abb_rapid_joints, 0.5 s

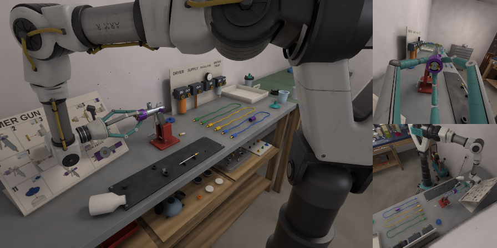R joints 22 93 -116 82 123 -92 -81, -293 -582 186, -82 57 0, 54 77 -34, 39, tips 0 -26 199, 22 12 199, -23 13 199. Torso joints 502. Base. Camera 387 -222 530, -86 -20 -46, -22 98 -2
MoveAbsJ [22.2,93.4,-116.3,82.0,123.4,-92.3,-81.5], vmax, fine, tool0;
g_MoveTo 38.7;
Set_thumb [0.0,-26.2,198.6];
Set_index [21.6,12.3,198.8];
Set_middle [-22.9,12.5,198.6];
Set_torso [502.2];
Set_base [0.0,0.0,0.0];

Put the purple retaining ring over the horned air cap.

MoveAbsJ [21.7,93.5,-116.7,82.8,123.5,-91.1,-81.4], vmax, fine, tool0;
g_MoveTo 24.0;
Set_thumb [-1.0,-10.9,194.5];
Set_index [2.6,1.3,192.0];
Set_middle [-1.1,-2.2,189.9];
Set_base [0.0,-0.2,0.0];
